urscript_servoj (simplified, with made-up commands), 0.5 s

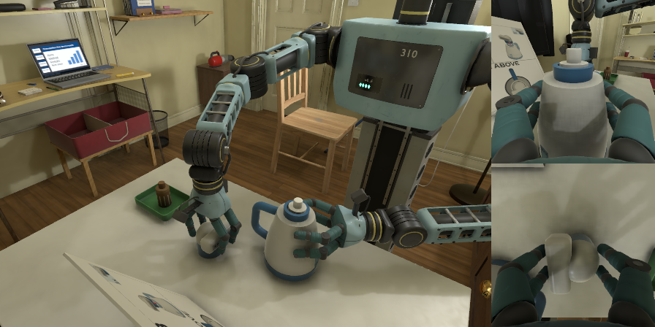R joints 79 12 -90 46 -97 81 -65, 602 -118 48, 0 0 -100, 16 -99 0, 67, tips 18 -41 131, 19 42 131, -19 42 131, -19 -41 131. L joints 6 38 -44 108 -146 -4 -94, 492 27 101, 71 -71 0, -71 -71 0, 69, tips 18 42 131, 19 -43 131, -19 -56 131, -19 56 131. Torso joints 648. Base. Camera 882 264 522, -61 -60 -52, -71 71 1
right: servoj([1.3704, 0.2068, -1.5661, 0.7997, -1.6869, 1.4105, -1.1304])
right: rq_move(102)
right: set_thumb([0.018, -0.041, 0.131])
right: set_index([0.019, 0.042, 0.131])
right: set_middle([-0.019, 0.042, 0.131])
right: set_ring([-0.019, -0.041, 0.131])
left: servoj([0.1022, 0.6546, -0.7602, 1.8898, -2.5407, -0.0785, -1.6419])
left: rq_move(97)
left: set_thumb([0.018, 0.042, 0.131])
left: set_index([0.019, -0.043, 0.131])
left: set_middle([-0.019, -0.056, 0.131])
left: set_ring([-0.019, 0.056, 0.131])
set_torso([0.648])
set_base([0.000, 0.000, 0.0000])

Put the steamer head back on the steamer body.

right: servoj([1.3660, 0.2027, -1.5672, 0.7900, -1.6886, 1.4041, -1.1351])
right: rq_move(154)
right: set_thumb([0.018, -0.012, 0.125])
right: set_index([0.019, 0.000, 0.119])
right: set_middle([-0.019, -0.001, 0.119])
right: set_ring([-0.019, 0.002, 0.119])
left: servoj([0.1090, 0.6492, -0.7615, 1.8828, -2.5401, -0.0758, -1.6411])
left: rq_move(131)
left: set_thumb([0.019, 0.015, 0.128])
left: set_index([0.017, -0.002, 0.122])
left: set_middle([-0.022, -0.018, 0.130])
left: set_ring([-0.021, 0.020, 0.131])
set_base([0.000, 0.000, 0.0002])
